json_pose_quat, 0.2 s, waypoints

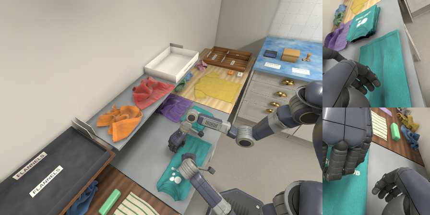R 543 -6 92, -2 -2 -100, 37 93 -2, 41, tips 15 19 124, 21 75 126, 4 75 125, -13 75 122, -28 77 109. L 428 62 91, -2 2 -100, -37 93 2, 41, tips 15 -19 124, 21 -75 125, 4 -75 125, -13 -76 122, -28 -77 109. Base. Camera 299 446 978, 43 -56 -71, -84 -54 -8
{"right": {"position": [0.543, -0.006, 0.092], "rotation": [0.006, -0.190, -0.982, 0.009], "gripper": 0.041, "thumb": [0.015, 0.019, 0.124], "index": [0.021, 0.075, 0.126], "middle": [0.004, 0.075, 0.125], "ring": [-0.013, 0.075, 0.122], "little": [-0.028, 0.077, 0.109]}, "left": {"position": [0.428, 0.062, 0.091], "rotation": [0.006, 0.188, -0.982, -0.011], "gripper": 0.041, "thumb": [0.015, -0.019, 0.124], "index": [0.021, -0.075, 0.125], "middle": [0.004, -0.075, 0.125], "ring": [-0.013, -0.076, 0.122], "little": [-0.028, -0.077, 0.109]}, "base": [0.000, 0.000, 0.000]}

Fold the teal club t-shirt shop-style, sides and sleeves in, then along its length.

{"right": {"position": [0.542, 0.002, 0.089], "rotation": [0.003, -0.125, -0.992, 0.006], "gripper": 0.042, "index": [0.021, 0.075, 0.125], "ring": [-0.013, 0.076, 0.122]}, "left": {"position": [0.421, 0.052, 0.088], "rotation": [0.004, 0.124, -0.992, -0.007], "thumb": [0.015, -0.020, 0.124]}}
